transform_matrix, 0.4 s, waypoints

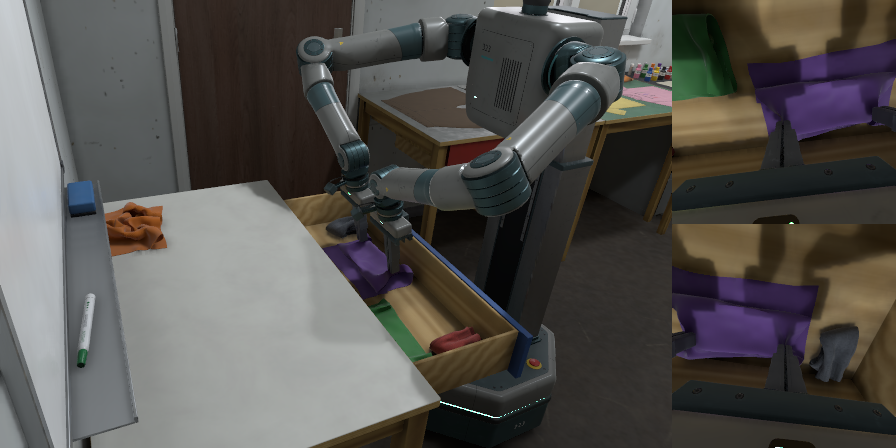R 437 -93 700, -18 0 -98, 0 -100 0, 2. L 436 78 700, -18 0 -98, 0 -100 0, 2. Base. Camera 1106 1020 1469, -40 -77 -49, -90 44 5
right matrix: 0.983 -0.003 -0.181 0.437 -0.003 -1.000 0.002 -0.093 -0.181 -0.001 -0.983 0.700; gripper: 0.002
left matrix: 0.983 0.001 -0.181 0.436 0.001 -1.000 -0.002 0.078 -0.181 0.002 -0.983 0.700; gripper: 0.002
base: 0.000 0.000 0.000

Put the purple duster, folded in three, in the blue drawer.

right matrix: 0.984 -0.007 -0.177 0.433 -0.007 -1.000 0.005 -0.093 -0.177 -0.004 -0.984 0.699; gripper: 0.000
left matrix: 0.984 -0.004 -0.180 0.432 -0.004 -1.000 0.002 0.078 -0.180 -0.001 -0.984 0.700; gripper: 0.001
